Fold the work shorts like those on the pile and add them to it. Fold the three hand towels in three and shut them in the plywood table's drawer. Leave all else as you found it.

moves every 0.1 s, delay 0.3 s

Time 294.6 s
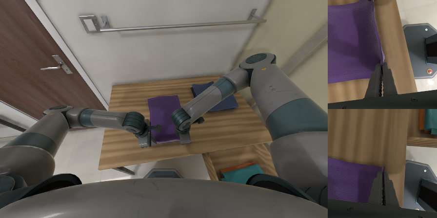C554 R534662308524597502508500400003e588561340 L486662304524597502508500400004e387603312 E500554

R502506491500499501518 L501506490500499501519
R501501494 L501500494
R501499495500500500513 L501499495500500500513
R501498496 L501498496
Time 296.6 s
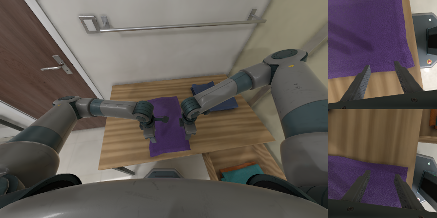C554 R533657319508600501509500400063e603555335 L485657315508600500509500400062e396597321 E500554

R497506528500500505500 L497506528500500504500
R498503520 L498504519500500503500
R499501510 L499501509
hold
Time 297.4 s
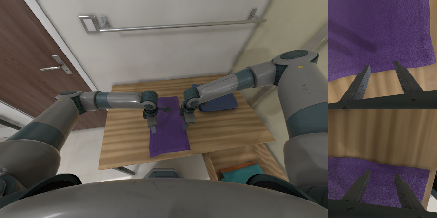C554 R532659334500600500509500400063e608554332 L484660329500600500509500400062e399593325 E500554

R498519495500497500500 L500519491500497500500
R497527494500496500500 L499527488500496500500
R497526494500496500500 L499527488501496500500
R498521496 L499521491
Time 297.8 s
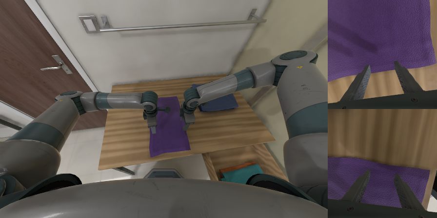C554 R532661334500600500510500400063e608555333 L484661329500600500510500401062e399594325 E500554

R499515497 L500515495
R500511499e496506501 L500511498
R500509499 L500509499
L500506499
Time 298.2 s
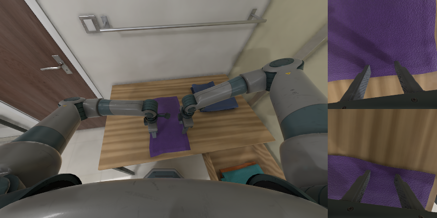C554 R531670332500600500514500401063e606561333 L484670325500600500514500401062e399600321 E500554

R499502499
hold
hold
R500502499500500500490 L499502499500500500490
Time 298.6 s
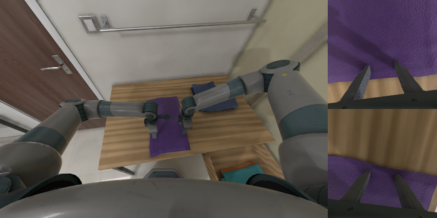C554 R531672333500600500514500401063e605563333 L484672326500600501514501401062e399601321 E500554

R500502499500500500490 L499502499500500500490
R500502499500500500493 L499502499500500500497
hold
hold
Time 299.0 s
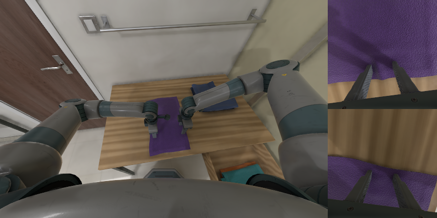C554 R531673333500600500514500401053e605563334 L484672326500600500514500401052e399601321 E500554

hold
R500502499500500500490 L499502499500500500490
L499502499500500500490
R500502499500500500497 L500502499500500500496
hold
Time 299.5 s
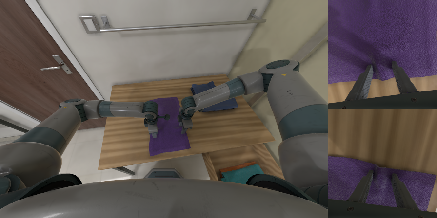C554 R531672333500600500514500401048e605563334 L484672326500600500514500401049e399601321 E500554

R500502499500500500490 L500502499500500500490
hold
R500502499500500500497 L499502499500500500497
hold
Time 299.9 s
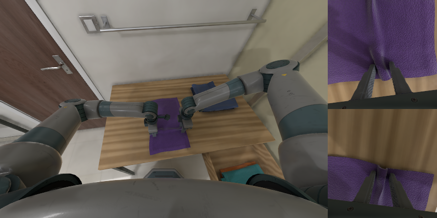C554 R531672333500600500514500401036e605563334 L484672326500600500514500401036e399601321 E500554

R500502499500500500490 L499502499500500500490
L499502499500500500490
R500502499500500500496 L499502499500500500496
hold
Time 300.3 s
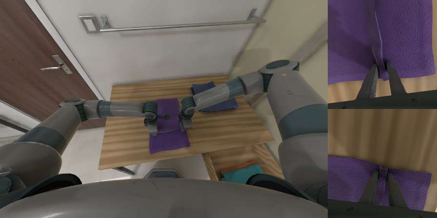C554 R531672333500600500514500401023e604563334 L484672326500600500514500401024e399601321 E500554

R500502499500500500493 L500502499499500500493
R500502499500500500493 L500502499499500500493
R500502499500500500494 L500502499500500500495
R500502499500500500494 L500502499500500500495
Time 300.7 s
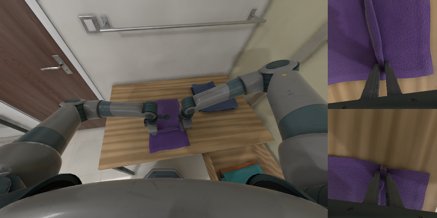C554 R531672333500600500514500401014e604563334 L484672326500600501514501401014e399601321 E500554

R500502499500500500495
hold
hold
L499502499500500501490
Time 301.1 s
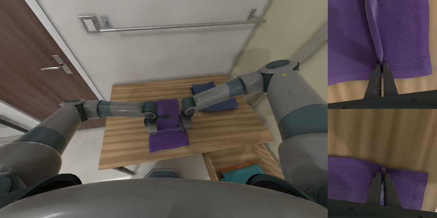C554 R531672333500600500514500401007e604563334 L484672326500600500514500401005e399601321 E500554

hold
hold
L499502499500500500500
hold
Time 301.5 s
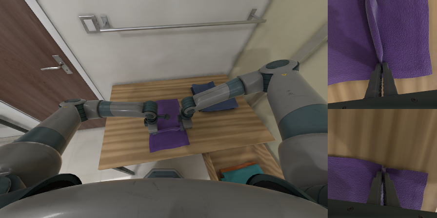C554 R531672333500600501515501401006e604563334 L484672326500600500514500401005e399601321 E500554

hold
R500494499 L499495499
R500486500 L499487500
R499479501 L498479501
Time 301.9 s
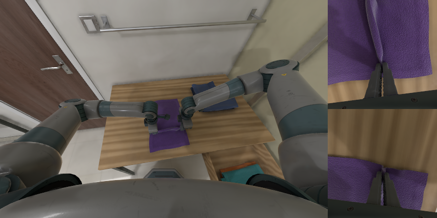C554 R531672333500600501515501401006e604563334 L484672326500600500514500401005e399601321 E500554

R498476501 L498476501
R498476500 L498475501
R499475501 L498474501
R498469502500501500500 L498469504500501500500
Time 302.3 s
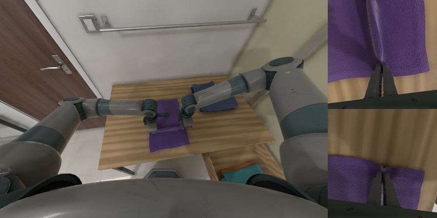C554 R531668333500600500514500401006e605561333 L483668326500600500514500401005e399600321 E500554

R497463503501502500500e502473501 L497463506501502500500e498476511
R496458503501503500500 L496458508501503500500e497472512
R496457502501503500500 L495457508501503501500e497471512
R496456502501503500500 L495457507501503501500
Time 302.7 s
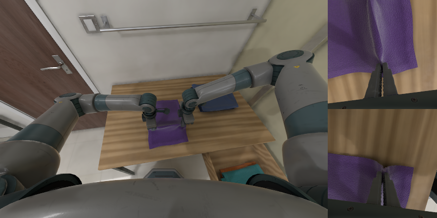C554 R530658334500600501514501401006e606555333 L483658327500600500514500401005e398595323 E500554

R496457503501503500500 L495457508501503501500
R496457503501503500500 L495457508502504500500
R495457503501503500500 L495457508
R495457503501503500500 L495457507502503500500e495459510
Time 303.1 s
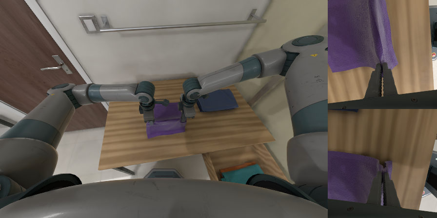C554 R529644335500600502510502401006e607544333 L481644330500600502511502401004e397586327 E500554

R496458503502503500500 L496458507501503500500e496454510
R496458503 L496458508502503501500
R496458503502502500500e497472495 L496458508502503500500
R495458503501502500500e499470494 L495458508502503500500
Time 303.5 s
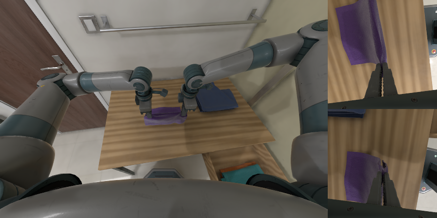C554 R527629336500600504507504400006e607535332 L479629333500600504507504400004e396575330 E500554

R495458503502503500500 L495458507502503500500e496463502
R495458504 L495458507e494455501
R496458504502503500500 L496457508502502501500
R496458503 L496457508502503500500
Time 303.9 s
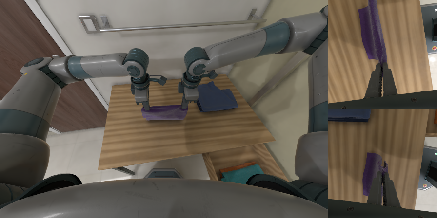C554 R526614338500600506504506400006e607524330 L478614336500600506504506400004e394561333 E500554

R496460503501502500500 L496460507502503500500
R497472501501502500500 L497472505
R498486500
hold
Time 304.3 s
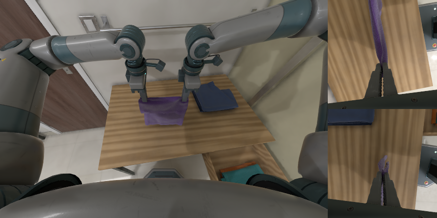C554 R524600339500600508501508400006e607515328 L476600339500600508501508400004e393547333 E500554

R500499499500500500500 L500499499
hold
hold
hold
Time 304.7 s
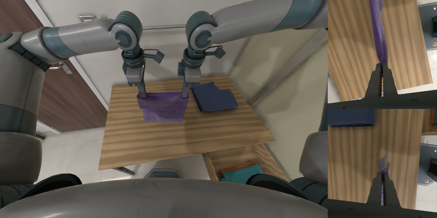C554 R524595340500600509500509400006e606511326 L476595340500600509500509400004e392543333 E500554

hold
L500500498
hold
hold
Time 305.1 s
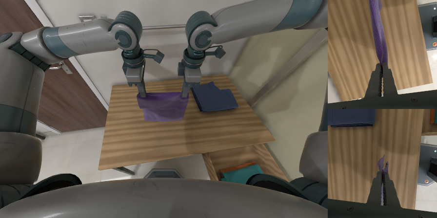C554 R524595340500600509500509400006e606511326 L476595340500600509500509400004e392543333 E500554

hold
hold
B499500497
B498499490
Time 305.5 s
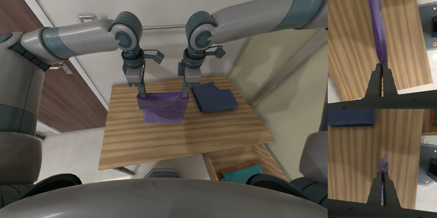C554 R524595340500600509500509400006e606511326 L476595340500600509500509400004e392543332 E500554

B495497479
B493496467
B490495456
L502498498 B488494447
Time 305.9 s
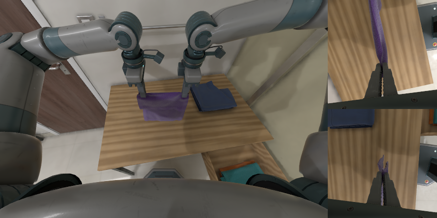C554 R524595340500600509500509400006e606511327 L476595340500600508500508400004e392543332 E500554

B486492439
R501499498 B485492432
B483492427
B482491423
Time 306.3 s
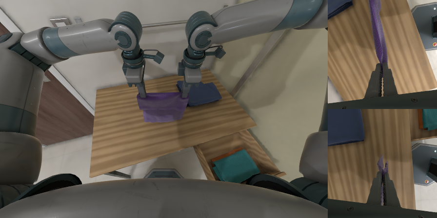C554 R524595340500600509500509400006e604511329 L476595340500600509500509400004e390543330 E500554

B482491420
B482491420
B482491421
B482491424
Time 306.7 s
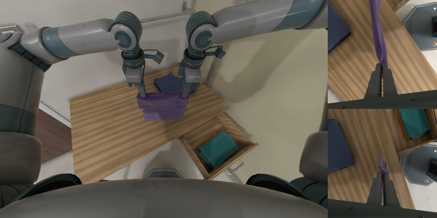C554 R524595340500600509500509400006e603511330 L476595340500600509500509400004e388543330 E500554

B484492429
B485493436
B487493443
L498500499500501500500 B489494452
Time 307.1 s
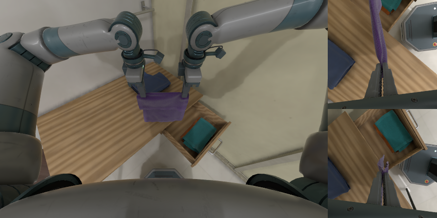C554 R524595340500600509500509400006e603511330 L475595340500600509500509400004e388543330 E500554

B492496462
B494497473
B497498484
hold
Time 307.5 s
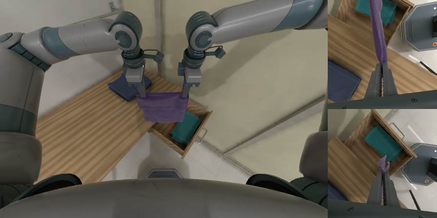C554 R523595340500600509500509400006e604511328 L475595340500600509500509400004e390543332 E500554

hold
hold
hold
L501498498
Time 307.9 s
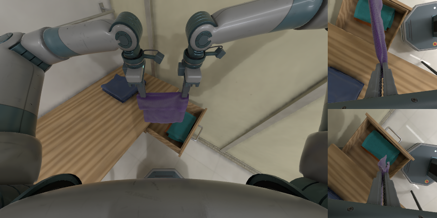C554 R524595340500600509500509400006e606511326 L475595340500600509500509400004e392543333 E500554

hold
hold
hold
hold
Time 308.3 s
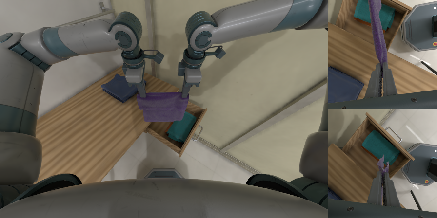C554 R524595340500600509500509400006e606511326 L476595340500600509500509400004e392543333 E500554

R501499500500499500500 L501499498500499500500
R508500506500494500500 L510500496500494500500
R516500513499488500500 L520500494499489500500
R522501519499484500500 L528501492499485500500e526489511
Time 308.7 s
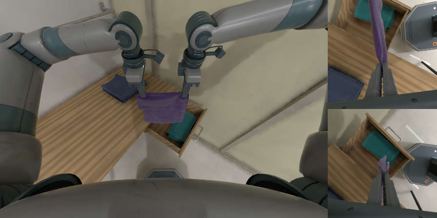C554 R524595340500600509500509400006e606511326 L476595340500600509500509400004e393543333 E500554

R524501521499483500500 L531501492499483500500e529483511
R524501521499482499500 L530501492499482500500e530484510
R523501520499482499500 L529500491498481499500e529489509
R522502520499482499500 L528501490498481499500e530496509
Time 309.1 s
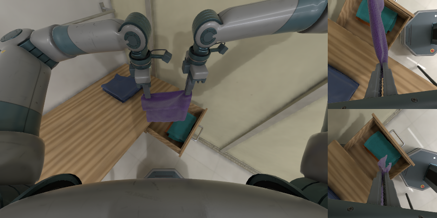C554 R529595345499600507514508401006e611513325 L482595338499600508513508401004e398541335 E500554

R522501521499482500500 L529501491499481499500e530499509
R521501519499482499500 L532502492499481499500e533501509
R521503517499481499500 L535503492499481498500e533502508
R519503516499481498500 L537503491498482498500e534502507
